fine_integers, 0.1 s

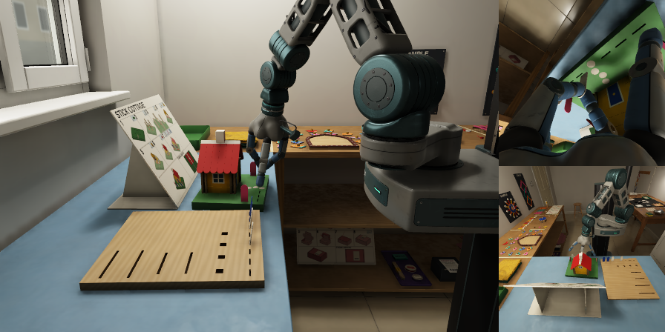R 413 -214 91, 15 -22 -96, 99 -3 16, 0, tips 0 -7 156, 108 0 151, 0 8 156, -98 0 156. Base. Camera 376 774 382, 8 -95 -29, -100 -8 -1
41333,-21363,9146,20764,19891,-681,0,0,-715,15616,10846,0,15064,0,764,15637,-9788,0,15578,0,0,0

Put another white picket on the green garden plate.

41418,-23136,8439,20836,19809,-823,0,0,499,14897,10867,0,15015,0,-1157,14413,-9682,0,15624,1,0,2
